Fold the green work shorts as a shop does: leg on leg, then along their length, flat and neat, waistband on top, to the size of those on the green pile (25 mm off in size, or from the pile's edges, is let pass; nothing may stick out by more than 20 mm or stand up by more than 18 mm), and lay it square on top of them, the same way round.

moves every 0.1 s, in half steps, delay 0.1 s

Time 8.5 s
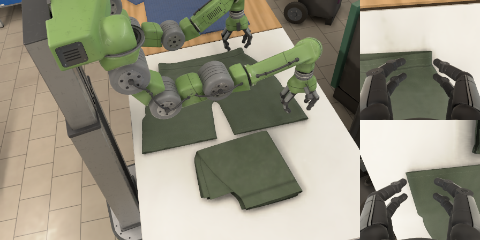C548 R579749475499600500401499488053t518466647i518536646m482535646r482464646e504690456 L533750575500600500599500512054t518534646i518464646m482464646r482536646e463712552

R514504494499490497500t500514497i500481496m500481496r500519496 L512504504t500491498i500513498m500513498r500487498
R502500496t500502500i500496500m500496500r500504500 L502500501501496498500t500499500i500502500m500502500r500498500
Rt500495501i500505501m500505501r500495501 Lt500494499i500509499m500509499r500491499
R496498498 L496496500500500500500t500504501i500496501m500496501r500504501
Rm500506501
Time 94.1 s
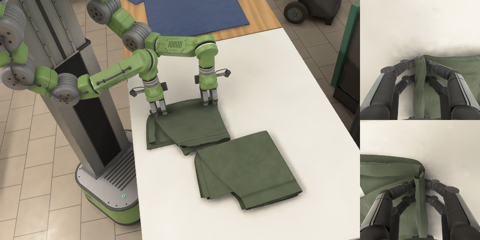C548 R446759491506599490484510598004t518489643i518509643m482510642r482489643e368710482 L496759499498599489516489402004t518511644i518491643m482490643r482508643e430705544

R496508493 L499506494
R496508493 L499506494
R498508492t500522488 L499506494
R496508493
hold
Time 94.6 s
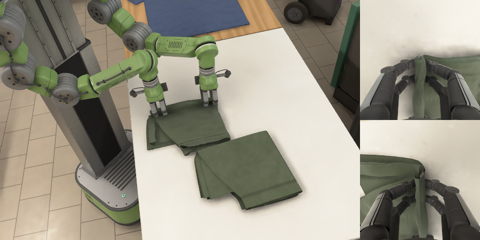C548 R447759490506599491484510598004t518490643i518509643m482510642r482490643e368710482 L496759498498599489516489402004t518511644i518491643m482490643r482508643e431705544

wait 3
R495506496501498502500 L499502498501498502500
R497502495500494500500 L499498498501494502500
R497494495498496501500 L498492497500496500500
R497484495496498500500 L498482497497498499500
R497472495493500500500i500467479m500467480 L499470494495500499500
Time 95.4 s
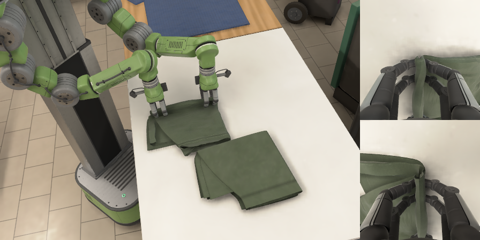C548 R446758489506599490482511598004t518490643i518509643m482510643r482490644e368709482 L496758498498599488518489402003t518511644i518491643m482490643r482508643e431705544

R499460491490500499500 L502458492492500498500
R501450486487500498500r500534478 L501448486487500498500
R502442480486500497500t500523487 L503442482486500497500
R503436475486500497500 L505436474485500498500
R506434471485500498500 L508432470485500498500
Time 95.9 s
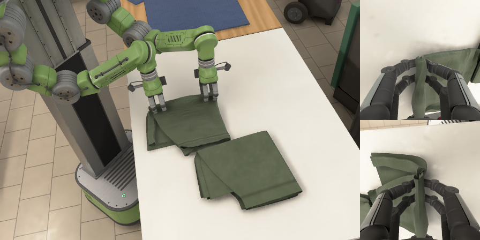C548 R447746485508598481482521596004t518489644i518509643m482509643r482489644e369705483 L497746494500598479518480404003t518511644i518491643m482490643r482509643e432702544

R508430467485500498500 L508428467485500498500
R507428465485500498500 L509426464486500497500
R509426464485500498500 L511424463486500497500
R509426464485500498500 L511424463485500498500
R509426464485500498500 L509426464485500498500
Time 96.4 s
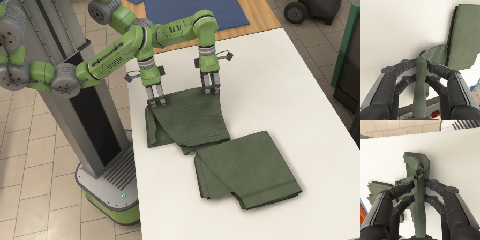C548 R450728476510594468483533593004t518489644i518508643m482509643r482489644e373696483 L500728485502594467517467407003t518511644i518491643m482490643r482509643e437698541

R509426464485500498500 L512426465485500498500
R510428466487500498500 L512428465486500497500
R510430466489500497500 L513428467489500497500
R511432468489500497500r500535477 L511432468490500499500
R509434469489500497500 L510434471490500499500
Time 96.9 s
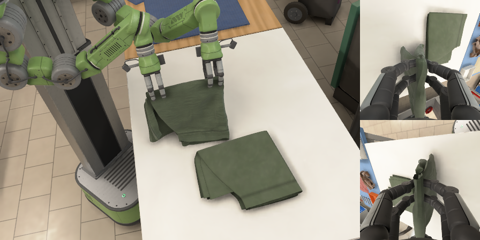C548 R453710467512590458483543589004t518489644i518508643m482509643r482489644e377686483 L503710476504590457516457411003t518511644i518492643m482490643r482509643e444691536

R509440472492500498500 L510440473492500498500
R508444474495500499500 L509444476493500497500r500467479
R508452479495500499500 L508452479495498499500
R506460483495500499500 L506460483495498499500
R503470486e515494498 L503470486
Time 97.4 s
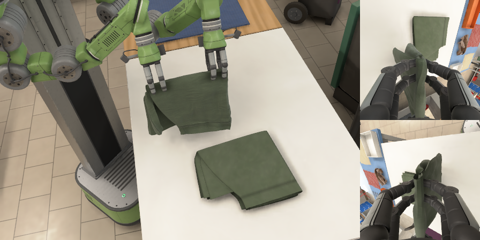C548 R457696460513587453484549586004t518489644i518508643m482509643r482489644e381678482 L506696469505587451517451414003t518511644i518492643m482490643r482509643e449685532

R501478490 L503478489
R500488496
L499492498
R496498500
hold
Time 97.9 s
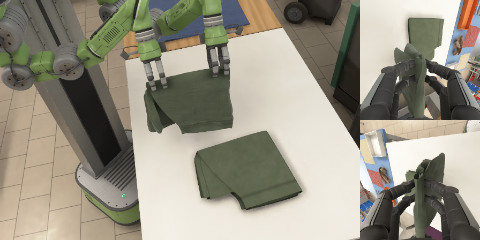C548 R458693458513587452484549586004t518489644i518508643m482509643r482489644e383677482 L507693467505587450516450415003t518511644i518492643m482490643r482509643e451684531

hold
hold
hold
hold
hold
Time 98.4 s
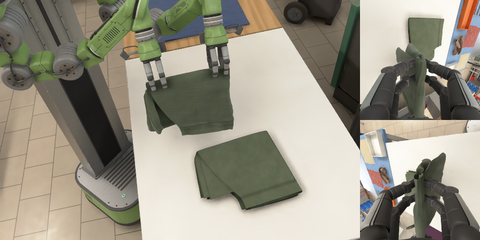C548 R457693458513587452484549585004t518489644i518508643m482509643r482489644e383677482 L507693467505587450516450415003t518511644i518492643m482490643r482509643e451684531

hold
hold
hold
hold
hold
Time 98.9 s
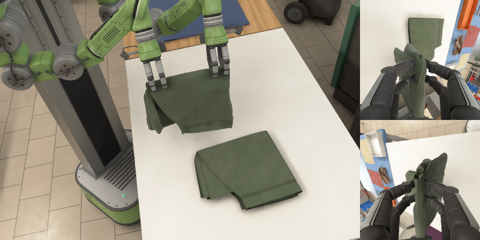C548 R457693458513587452484549585004t518489644i518508643m482509643r482489644e383677482 L507693467505587450516450415003t518511644i518492643m482490643r482509643e451684531

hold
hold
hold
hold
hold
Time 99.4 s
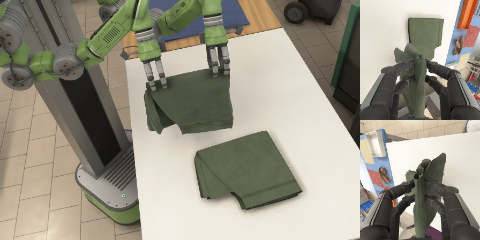C548 R457693458513587452484549585004t518489644i518508643m482509643r482489644e383677482 L507693467505587450516450415003t518511644i518492643m482490643r482509643e451684531

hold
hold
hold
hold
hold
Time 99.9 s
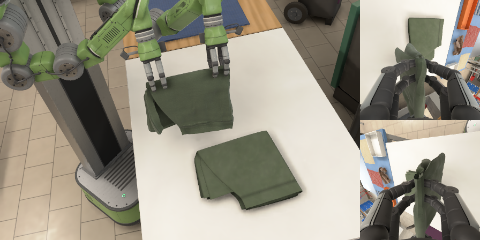C548 R457693458513587452484549585004t518489644i518508643m482509643r482489644e383677482 L507693467505587450516450415003t518511644i518492643m482490643r482509643e451684531

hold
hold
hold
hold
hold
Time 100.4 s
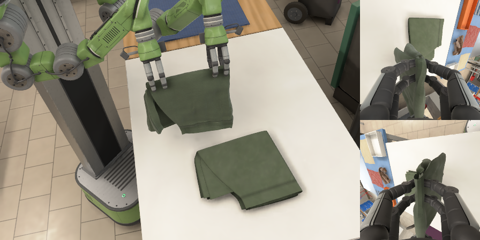C548 R457693458513587452484549585004t518489644i518508643m482509643r482489644e383677482 L507693467505587450516450415003t518511644i518492643m482490643r482509643e451684531

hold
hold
B501499500
B506497502
B514492504
B524486507
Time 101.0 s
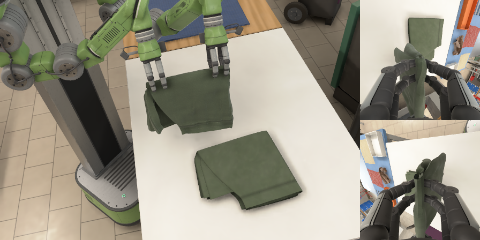C548 R458692458513587452484550585004t518489644i518508643m482509643r482489644e384677480 L507692467505587450517450415003t518511644i518492643m482490643r482509643e452684529

B534480509
B542476511
B549472512
B553470514
B556468515
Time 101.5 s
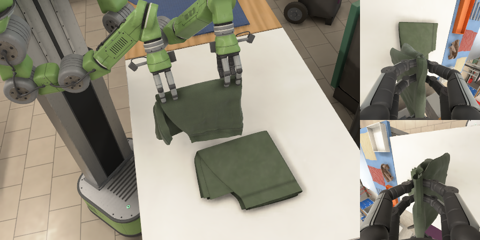C548 R469693439515587453481549585004t518489644i518508643m482509643r482489644e395677457 L518693450507587451520450415003t518511644i518492643m482490643r482509643e461684509

B555468515
B554469515
B551471514
B547474513
B540477511
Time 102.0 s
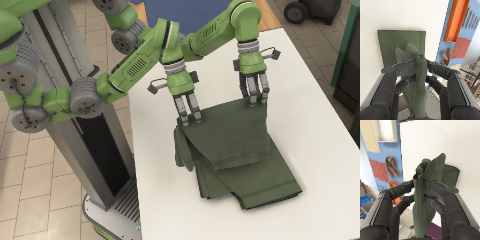C548 R485693415517587454476549584004t518489644i518508643m482509643r482489644e410677430 L534693429510587451524450417003t518511644i518492643m482490643r482509643e473684485

B532482509
B522487506
B512493503
hold
hold
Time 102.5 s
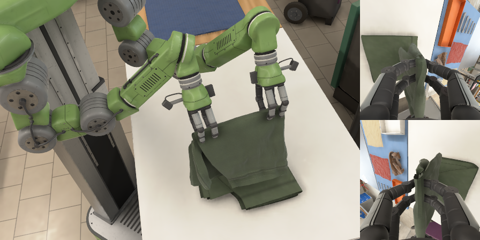C548 R494693404518587454474549583004t518489644i518508643m482509643r482489644e416677420 L542693419511587452526451417003t518511644i518492643m482490643r482509643e478684477

hold
hold
hold
hold
hold
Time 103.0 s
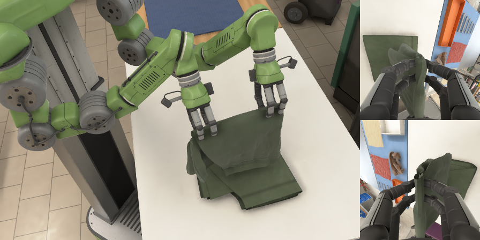C548 R493693406518587454474549583004t518489644i518508643m482509643r482489644e416677420 L541693420511587451526450417003t518511644i518492643m482490643r482509644e478684477

hold
hold
hold
hold
hold
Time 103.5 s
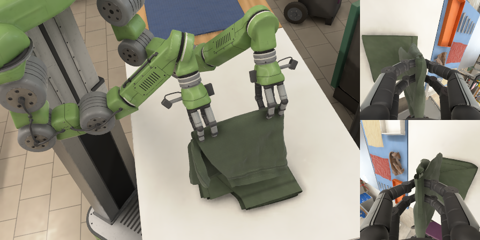C548 R493693405519587454475549583004t518489644i518508643m482509643r482489644e416677420 L541693420511587451526450417003t518511644i518492643m482490643r482509643e478684477

hold
L497498499
R496498500
hold
hold
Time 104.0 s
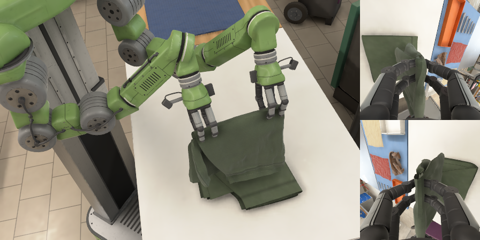C548 R493693405518587454475549583004t518489644i518508643m482509643r482489644e416677420 L541693420511587451526450417003t518511644i518492643m482490643r482509643e478684477

hold
hold
hold
hold
hold
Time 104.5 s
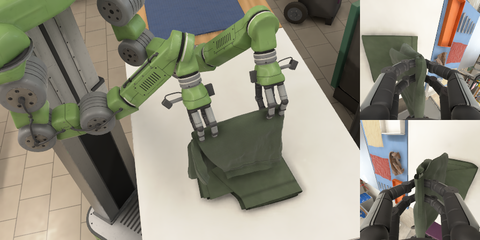C548 R493693405518587454474549583004t518489644i518508643m482509643r482489644e416677420 L541693420511587451526450417003t518511644i518492643m482490643r482509643e478684477

hold
hold
hold
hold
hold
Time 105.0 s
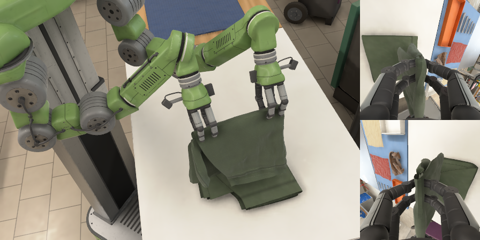C548 R493693405518587454474549583004t518489644i518508643m482509643r482489644e416677420 L541693420511587451526450417003t518511644i518492643m482490643r482509643e478684477

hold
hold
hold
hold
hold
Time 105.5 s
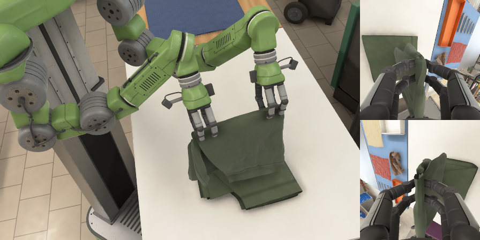C548 R493693405519587454474549583004t518489644i518508643m482509643r482489644e416677420 L541693420511587451526450417003t518511644i518492643m482490643r482509643e478684477

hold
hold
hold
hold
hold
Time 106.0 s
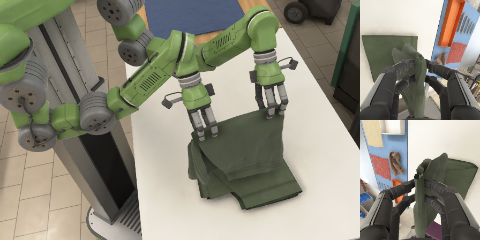C548 R493693405519587454474549583004t518489644i518508643m482509643r482489644e416677420 L541693420511587451526450417003t518511644i518492643m482490643r482509643e478684477

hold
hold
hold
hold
R503498488 L503498488
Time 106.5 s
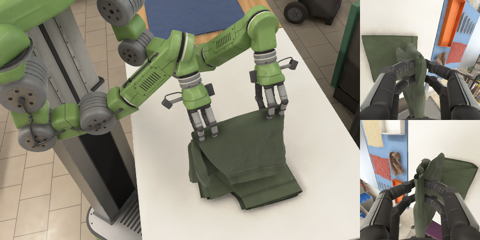C548 R493693405518587454474549583004t518489644i518508643m482509643r482489644e416677420 L541693420511587451526450417003t518511644i518492643m482490643r482509643e478684477

R510500474 L509498472
R515500460 L517500460
R518500452 L521500453
R520500447 L523500448500502500500
R522500446499502498500e522500481 L524498445
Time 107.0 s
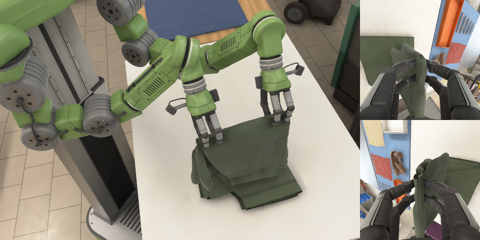C548 R497693397518587454474549583004t518489644i518508643m482509643r482489644e421679417 L545693411510587452526451417003t518511644i518492643m482490643r482509644e483681471

R523498444e520494480 L524498441
R523500444e525498478 L524498441e516488477
R522500442 L525500443
R523500444 L526498445499502498500
R522498446 L525498447
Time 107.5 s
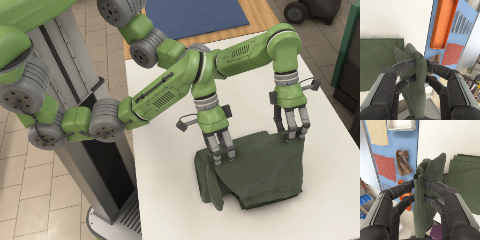C548 R504694383518587454476549584004t518489644i518508643m482509643r482489644e427679412 L552694396509587452525451417003t518511644i518492643m482490643r482509643e490675462

R520500452 L520500452
R516498458 L517498460
R511500466497500499500 L514498467
R505510482 L507510481497500499500
R498524496 L500524496
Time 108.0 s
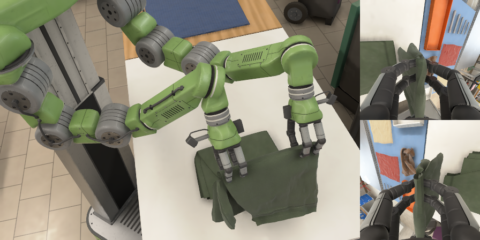C548 R509695371518587453476550583004t518489644i518508643m482509643r482489644e431679408 L558694385509587452524451416003t518511644i518492643m482490643r482509643e493670456

R494532507 L495534509
R493536514500500500500 L494536516
R490540522503500501500 L491538524502500499500
R489542529504500500500 L490540531
R487542534504500500500 L487542534504500500500
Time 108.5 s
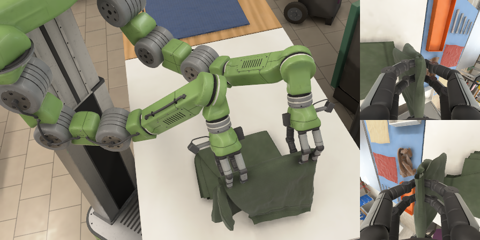C548 R509704374517587454476549584004t518489644i518508643m482509643r482489644e428685409 L557704388509587452524451416003t518511644i518492643m482490643r482509643e490677460

R486542537504500500500 L488542536505500502500
R485540540504500500500 L489538538505500502500
R487538539505500502500 L487538539505500502500
R487534539505500502500 L487536539
R486530537505500502500 L487530539504500500500
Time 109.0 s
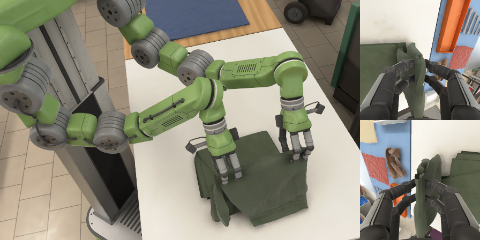C548 R506715384516589458475545586004t518489644i518508643m482509643r482489644e424690412 L554714397508589455525455414003t518511644i518492643m482490643r482509643e487685465

R485526540 L487526539505500502500
R485522540504500500500 L486522541505500502500
R485518540505500502500 L486520541505500502500
R486518541505500502500 L486518541504500500500
R485520540505498502500 L487518539505500502500
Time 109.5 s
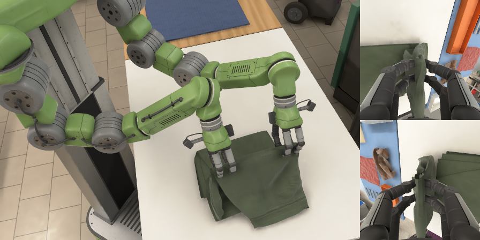C548 R503721394515591461475542587004t518489644i518508643m482509643r482489644e421693415 L551721408507591459525458413003t518511644i518492643m482490643r482509643e482690470

R485522540504498500500 L487520539505500502500
R487522534504500500500 L488522536505500502500
R488520532505500502500 L490522531504500500500
R491512519 L493512519
hold
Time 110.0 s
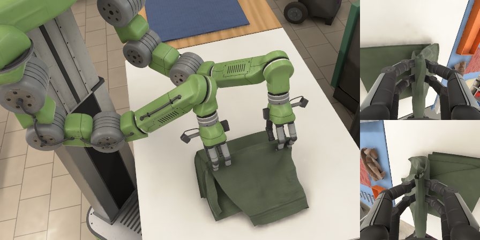C548 R500727403514593465474538589004t518489644i518508643m482509643r482489644e419695417 L549727417506592462526462411003t518511644i518492643m482490643r482509643e479693474

hold
hold
hold
hold
hold
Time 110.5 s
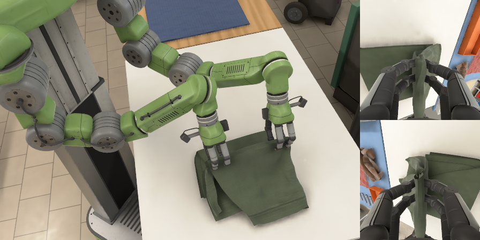C548 R500727404514593465474538589004t518489644i518508643m482509643r482489644e419695417 L549727417506592462526462411003t518511644i518492643m482490643r482509643e479693474

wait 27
R493502510502500499500 L496502511503500501500
R491508519504500500500 L492506521505500502500
R489514529504500500500 L487512530505500502500
R488516536504500500500 L488516536504500500500
R485520540507500501500 L488522541507500501500
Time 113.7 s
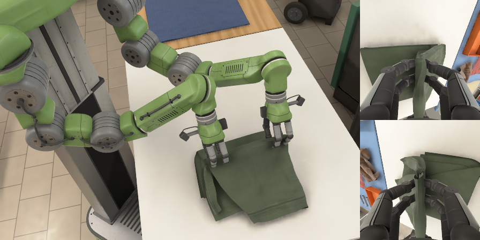C548 R499730409514594467474535590004t518489644i518508643m482509643r482489644e418697419 L547730422505594465526465410003t518511644i518492643m482490643r482509643e477695476

R484526542510500502500 L486526541508500503500
R485530540510500502500 L485530540510500502500
R487532539510500502500 L487532539510500502500
R486532537511500504500 L488534536510500502500
R487532534510500502500 L488534536511500504500
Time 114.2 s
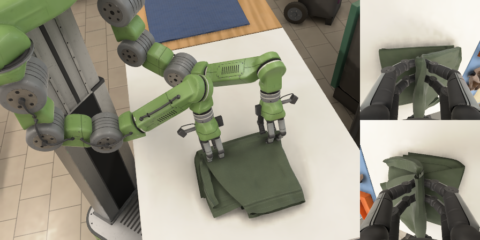C548 R496738419511596475474527593004t518489644i518508643m482509643r482489644e416700420 L544738433503596473527473408003t518511644i518491643m482490643r482508643e474698480

R488534532512498501500 L488532532511500504500
R489532529512498501500 L489530529510500502500
R489528525510500502500 L491530524510500502500m500533479
R490524522510500502500 L492526521510500502500
R491520515510500502500 L494518516510500502500
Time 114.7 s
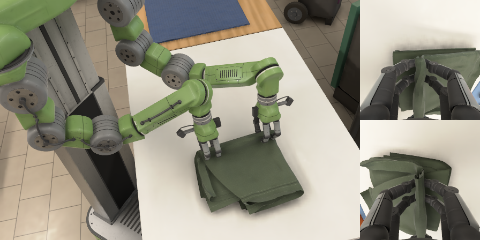C548 R494746427509598483473519594004t518489644i518508643m482509643r482489644e415703421 L542746440501598481527481406003t518511644i518491643m482490643r482508643e472699481

R493514510 L494512511
R495506504504500500500m500467479 Lt501477487
hold
hold
hold
